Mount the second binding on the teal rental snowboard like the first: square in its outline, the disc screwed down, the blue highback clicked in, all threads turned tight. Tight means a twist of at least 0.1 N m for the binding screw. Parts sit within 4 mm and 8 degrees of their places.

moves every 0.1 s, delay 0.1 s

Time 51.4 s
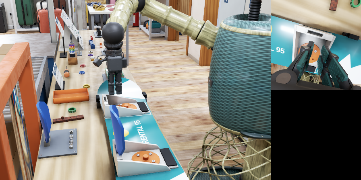C522 R476609524500600500482500598021e499536640

R473495458
R472501456
R471501456
R471501456
R472503456499500501500
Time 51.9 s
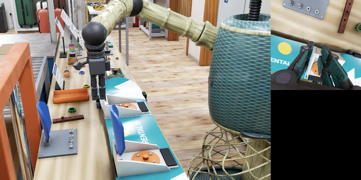C522 R462607503501600501482499598021e495539620

R473511458
R475520461
R479533468
R483541475
R487540481
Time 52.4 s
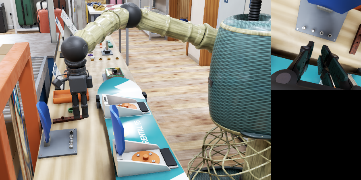C522 R448620481501600501481500598021e492551592

R490534485
R494527491
R498520496
R499515499
R500512500
